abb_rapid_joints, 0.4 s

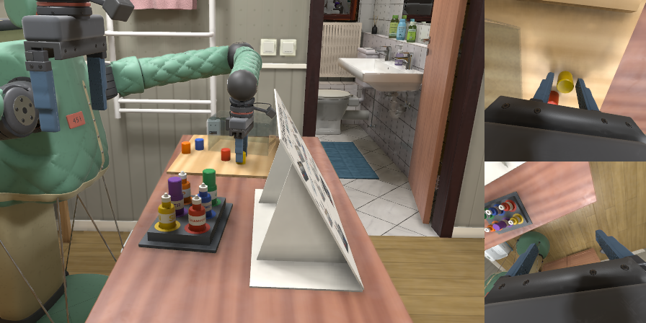R joints 11 113 6 99 116 -102 11, 558 -684 318, 0 0 -100, 0 -100 0, 110. L joints 100 32 -95 116 97 -87 80, 649 8 32, 0 0 -100, -5 -100 0, 43. Torso joints 468. Camera 882 -1206 453, -18 93 -34, 98 19 1
T_ROB_R: MoveAbsJ [10.6,113.3,6.2,98.8,115.8,-102.3,10.7], vmax, fine, tool0;
T_ROB_R: g_MoveTo 110.0;
T_ROB_L: MoveAbsJ [99.9,32.4,-94.7,115.5,97.5,-86.9,79.7], vmax, fine, tool0;
T_ROB_L: g_MoveTo 42.7;
Set_torso [468.3];

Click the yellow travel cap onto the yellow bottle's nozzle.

T_ROB_L: MoveAbsJ [99.6,32.4,-95.2,115.6,97.0,-86.5,79.8], vmax, fine, tool0;
T_ROB_L: g_MoveTo 2.7;
